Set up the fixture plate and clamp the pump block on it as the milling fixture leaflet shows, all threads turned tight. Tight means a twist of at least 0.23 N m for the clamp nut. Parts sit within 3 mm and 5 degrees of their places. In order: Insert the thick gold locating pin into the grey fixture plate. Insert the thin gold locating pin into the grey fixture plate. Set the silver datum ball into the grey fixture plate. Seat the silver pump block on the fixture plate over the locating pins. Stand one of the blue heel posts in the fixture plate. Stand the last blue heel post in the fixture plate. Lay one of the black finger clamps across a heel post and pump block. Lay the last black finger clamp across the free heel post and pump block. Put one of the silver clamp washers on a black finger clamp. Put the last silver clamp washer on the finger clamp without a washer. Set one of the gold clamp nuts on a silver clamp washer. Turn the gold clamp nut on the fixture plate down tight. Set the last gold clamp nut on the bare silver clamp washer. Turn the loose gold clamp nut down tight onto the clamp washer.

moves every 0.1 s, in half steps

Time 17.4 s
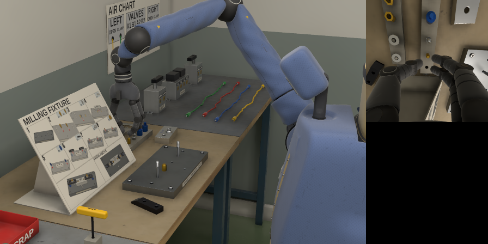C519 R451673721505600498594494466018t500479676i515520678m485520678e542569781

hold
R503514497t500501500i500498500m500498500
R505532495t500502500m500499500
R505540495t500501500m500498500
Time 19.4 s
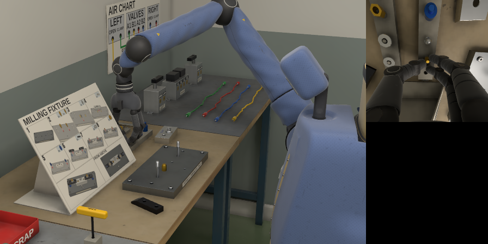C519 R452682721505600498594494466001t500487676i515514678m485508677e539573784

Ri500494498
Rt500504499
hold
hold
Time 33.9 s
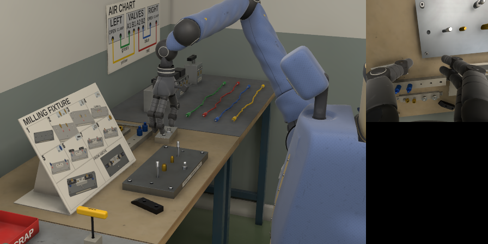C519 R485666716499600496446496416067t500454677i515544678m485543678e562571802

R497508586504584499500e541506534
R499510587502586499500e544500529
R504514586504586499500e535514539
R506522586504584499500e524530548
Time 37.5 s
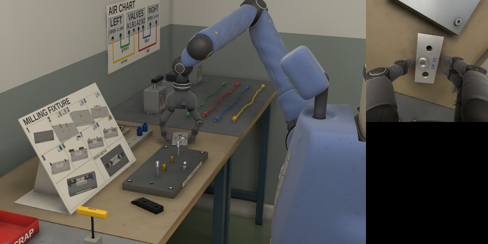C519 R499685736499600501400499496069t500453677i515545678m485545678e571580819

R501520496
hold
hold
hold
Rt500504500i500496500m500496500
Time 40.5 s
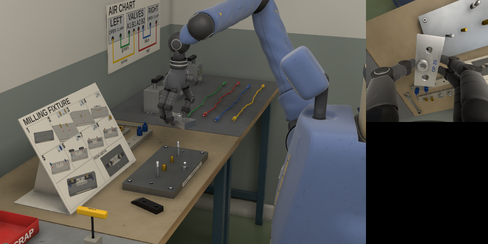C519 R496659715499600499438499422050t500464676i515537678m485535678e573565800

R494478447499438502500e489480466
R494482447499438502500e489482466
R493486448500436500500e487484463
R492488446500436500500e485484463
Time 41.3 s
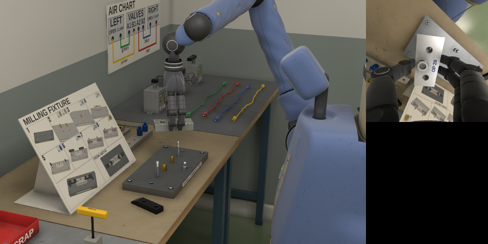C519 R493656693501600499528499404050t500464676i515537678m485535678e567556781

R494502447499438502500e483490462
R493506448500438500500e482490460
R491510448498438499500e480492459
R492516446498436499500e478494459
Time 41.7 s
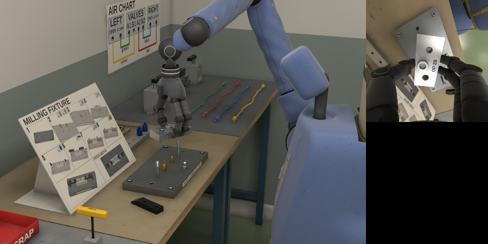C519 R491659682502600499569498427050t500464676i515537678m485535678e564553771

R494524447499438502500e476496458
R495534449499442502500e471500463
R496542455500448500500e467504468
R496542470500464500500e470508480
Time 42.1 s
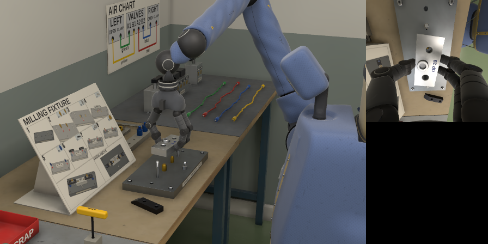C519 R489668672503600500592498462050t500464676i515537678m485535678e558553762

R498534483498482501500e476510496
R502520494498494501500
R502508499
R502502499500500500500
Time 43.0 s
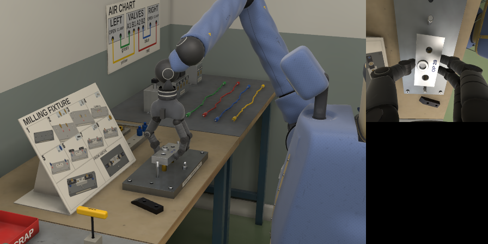C519 R489673671502600500594498466050t500464676i515537678m485535678e554554761

R502512499500490500500
R502514501502492501500
R500512500
R501514498
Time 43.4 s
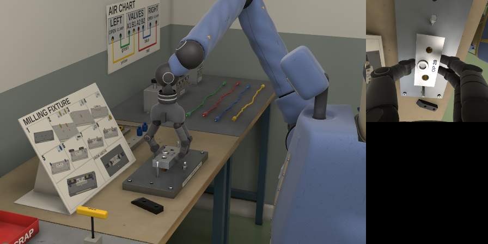C519 R489676671502600500596498471050t500464676i515537678m485535678e552555760

R501518496
R502518499
R502516499500500500500
hold
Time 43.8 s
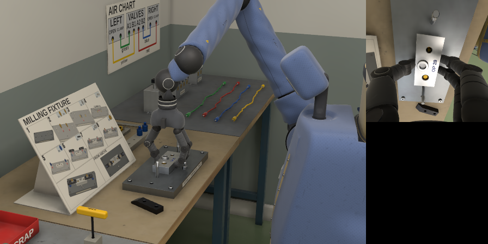C519 R489681671502600500596498471050t500464676i515537678m485535678e549557761

hold
R501500496
hold
R501502498t500520495i500484497m500484496
Rt500507499i500494499m500494499
Rt500499500i500501500m500501500
Rt500498500i500502500m500502500
Rt500497500i500503500m500503500
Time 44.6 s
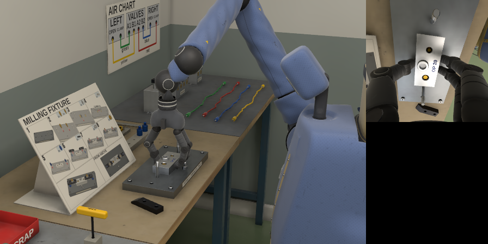C519 R489681671502600500596498471054t500462676i515539678m485537678e549557761

R502500499500502500500t500496500i500504500m500504500
R502496499t500495500i500504500m500505500e504498499
R502480499500500500500i500502500
R502462499500498500500t500498500m500502500
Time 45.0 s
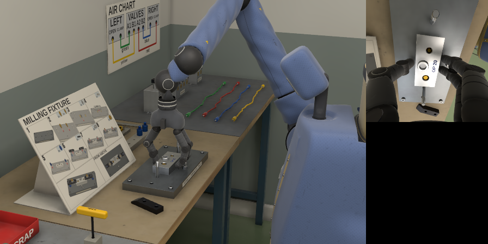C519 R489680671503600500596497471062t500457676i515543678m485541678e550556761

R499446504
R496442515
R487448546
R479458579500502500500e524506550
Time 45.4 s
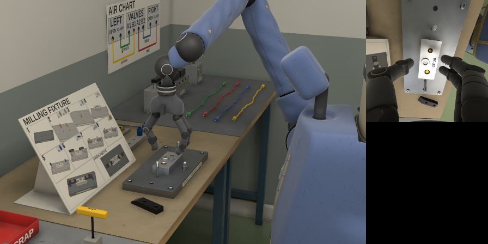C519 R488669676502600500596498471063t500457676i515542678m485542678e557553764

R472468602e518516565
R469478614502502499500e505528572
R469484616502502499500e497534574
R469490616502504499500e495536573
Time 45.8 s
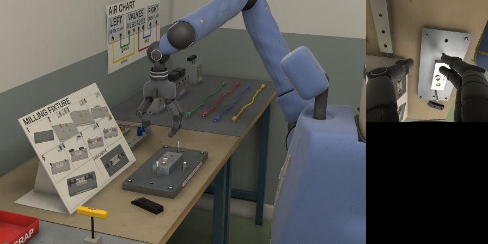C519 R481664700503600499595497470063t500457676i515542678m485542678e559559780

R469494616e507526558
R469500616504502501500e518516542
R469502616504502501500e520512534
R469506616e516512533
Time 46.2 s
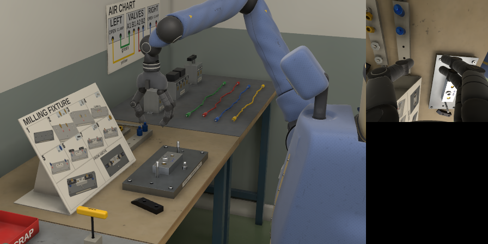C519 R473663725503600498595496468063t500457676i515542678m485542678e562564792

R469514616504502501500e510516532
R469520614504504501500e506518531
R473526600e500520529
R478532583502502501500e495520528
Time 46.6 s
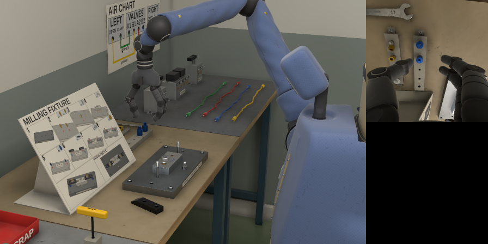C519 R466668749503600498594496466063t500457676i515542678m485542678e564568799

R486532552e492520521
R493528527
R498518508
R500510500
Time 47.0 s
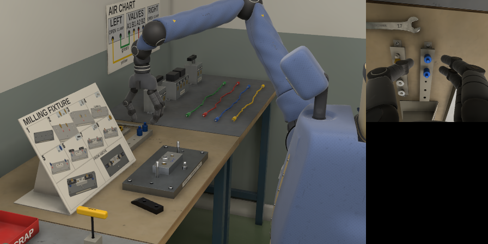C519 R464674757503600499594496466063t500457676i515542678m485542678e563571803

hold
R502502499
hold
hold
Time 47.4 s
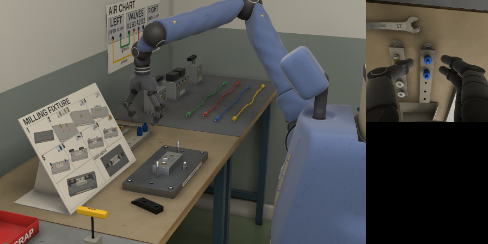C519 R464675757503600499594497466063t500457676i515542678m485542678e563571803

hold
R501500496t500508500i500492500m500492500
R501504496t500512500i500488500m500488500
R501506498t500512500i500488500m500488500
R501506498t500512500i500488500m500488500
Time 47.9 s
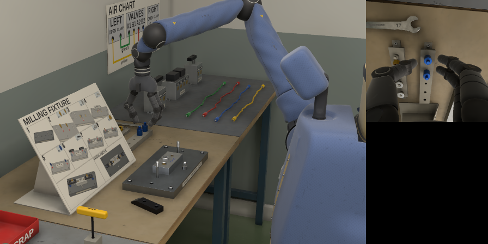C519 R464676757503600499594497466044t500467676i515533678m485532678e563572803

R502506499t500502500i500498500m500498500
R502506499t500510497i500492498m500492498
R502506499t500504500i500495500m500496500
R501506496t500509497i500493498m500492498
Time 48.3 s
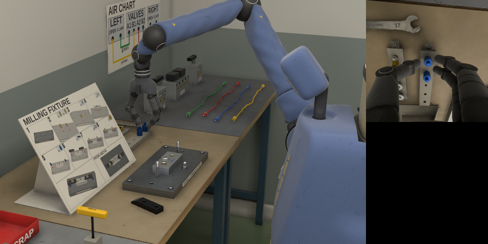C519 R464678757503600499594497466027t500476675i515525677m485525677e562573804

R501506496t500499502i500500501m500499501
R501506498t500504499i500497499m500497499
R502506499t500510497i500491498m500492498
R502506499t500501500i500499500m500499500
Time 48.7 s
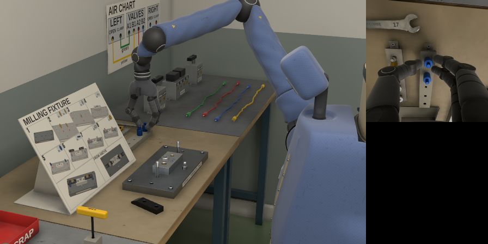C519 R464680757503600499594497466018t500480674i515521677m485520677e561574805

R501506498t500495502i500502501m500503501
R501506498t500492503i500505502m500506502
hold
Rm500501501
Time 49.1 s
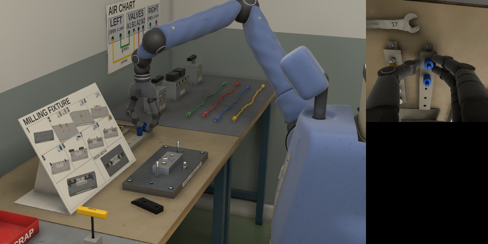C519 R464682757503600499594497466025t500476676i515523678m485523678e561574806

hold
hold
Rt500505500i500495500m500494500
hold
Rt500505500m500494500
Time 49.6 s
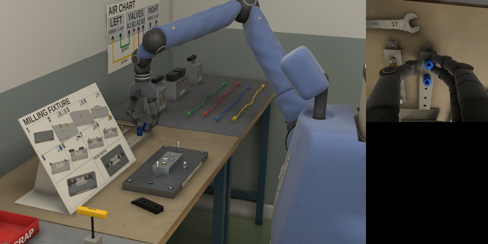C519 R464682757503600499594497466017t500479677i515519678m485519678e561574806

Rt500505500i500495500m500494500
Rt500505500i500495500m500494500
Rt500502500i500495500m500494500
Rt500503499i500498499m500497499
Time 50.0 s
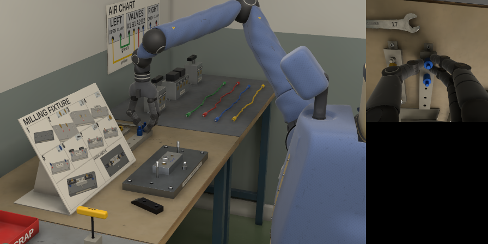C519 R464682757503600499594497466012t500481677i515516679m485515679e561574806

Rt500507497i500496498m500495497
Rt500512495i500493497m500492496
Rt500512495i500492497
Ri500491497m500491497
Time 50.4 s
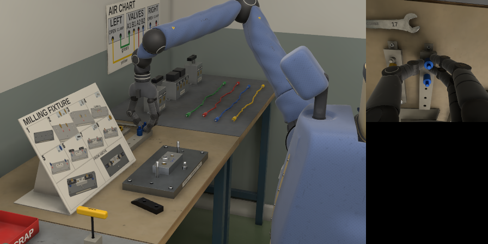C519 R464682757503600499594497466010t500483676i515516678m485514678e561574806

Rt500511496
hold
hold
R503484497
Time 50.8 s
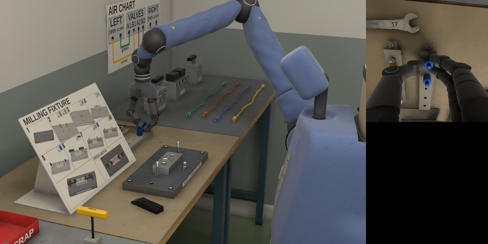C519 R464682757503600499594497466009t500483676i515516678m485514678e561574806

R503470495
R508458488e510480484
R517454474
R536458445
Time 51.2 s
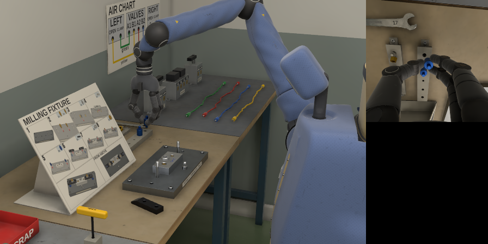C519 R467673753503600499594497466009t500483676i515516678m485514678e564570803

R552466421
R562474407
R565482399e512486487
R565490397e506488485
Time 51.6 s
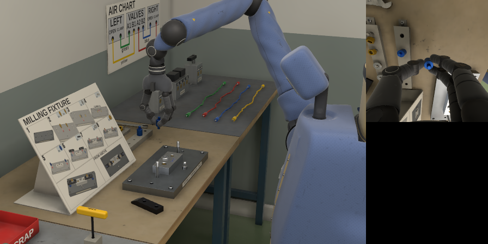C519 R480669734502600500594498466009t500483676i515516678m485514678e568567800

R568494396e501492488
R569500399e494496490
R566506400e488498491
R559514410e482502491
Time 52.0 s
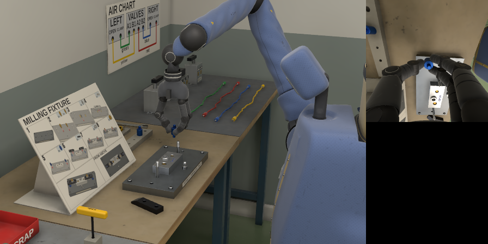C519 R494670713502600501594498466009t500483676i515516678m485514678e568564796

R548518428e481504495
R532518451
R518516472
R508514486
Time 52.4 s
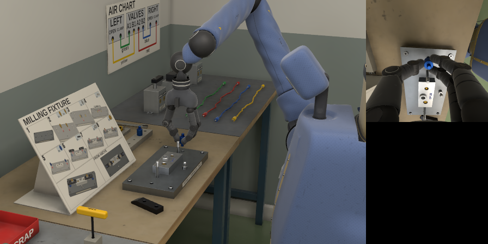C519 R500674704503600500594497466009t500483676i515516678m485514678e564564794

R504510493
R503504497
R502500499
hold
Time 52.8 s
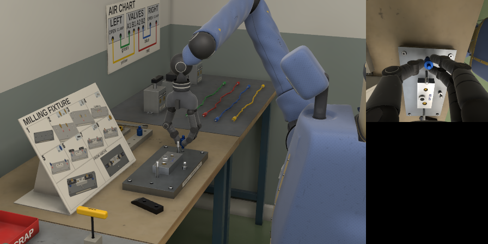C519 R501675704503600500594497466009t500483676i515516678m485514678e563565795

R501500498
hold
hold
hold
R501506498501500498500
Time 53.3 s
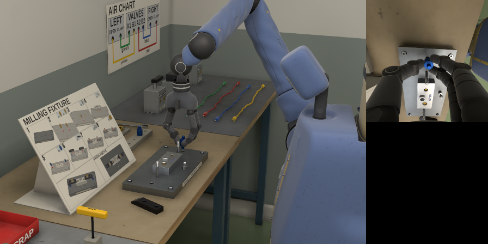C519 R500676704503600499594497466009t500483676i515516678m485514678e563565795

R499514498499500496500
R498518499
R500516500
R503514497
